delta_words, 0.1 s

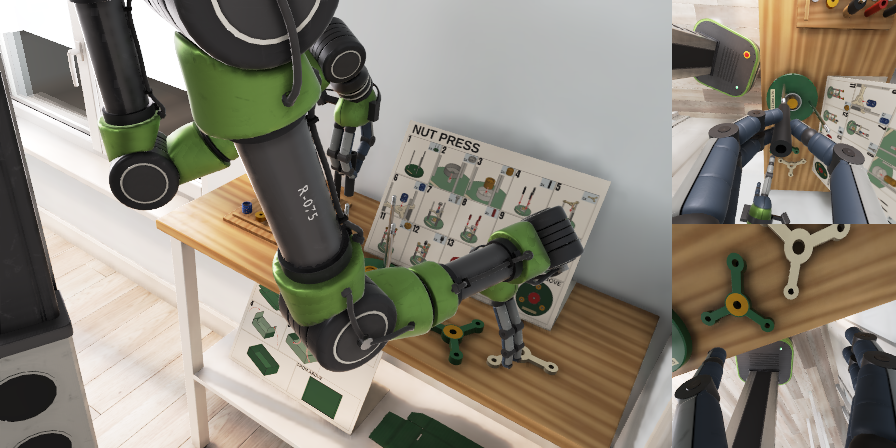R 277 671 734, 0 100 0, 63 0 -78, 126, tips 0 -75 146, 12 74 147, -12 74 147. L 60 496 950, 0 100 -1, 62 1 79, 6, tips 0 13 145, 12 -10 146, -12 -10 146. Base. Camera 770, 4 55 84, 100 -7 0

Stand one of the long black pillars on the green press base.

R right 0 tipaway 0i500500500 L left 1 down 16 tipnear 1 tipleft 1 close 6t500490496i500507497m500511495 B500500500
